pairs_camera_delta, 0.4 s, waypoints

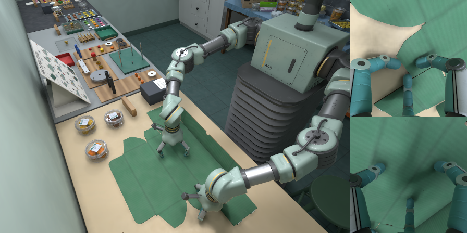R -8 151 954, 2 70 72, 85 -39 35, 102, tips 0 -56 146, 53 29 145, -50 33 146. L 111 330 796, -9 56 82, -53 -73 44, 31, tips 0 23 133, 20 -13 132, -19 -13 132. Base. Camera 805, -2 -70 -72

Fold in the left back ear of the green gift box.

R: position x=+4 y=+13 z=+14 rotation rx=+0.5 ry=+0.2 rz=-0.6 grip=-2 thumb thumb_x=+0 thumb_y=+0 thumb_z=+1 index index_x=-5 index_y=-1 index_z=+2 middle middle_x=-2 middle_y=-4 middle_z=+1 | L: position x=-4 y=-11 z=-5 rotation rx=-1.8 ry=+1.1 rz=-1.0 grip=-1 thumb thumb_x=+0 thumb_y=-1 thumb_z=-1 index index_x=+1 index_y=+3 index_z=+1 middle middle_x=-1 middle_y=+3 middle_z=+1 | base forward=+0 left=+0 turn_left=+0.0
